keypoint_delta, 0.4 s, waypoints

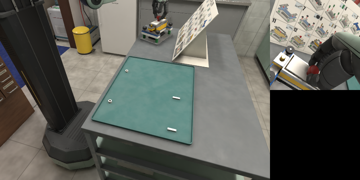R 153 348 1061, 1 100 0, 80 -1 -60, 18, tips 20 37 148, 31 73 150, 8 74 150, -13 51 68. Camera 1370, 1 68 74, 100 -1 0

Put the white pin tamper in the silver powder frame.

R500505500512500492489500509t502518495i498491497m500492497r500500500
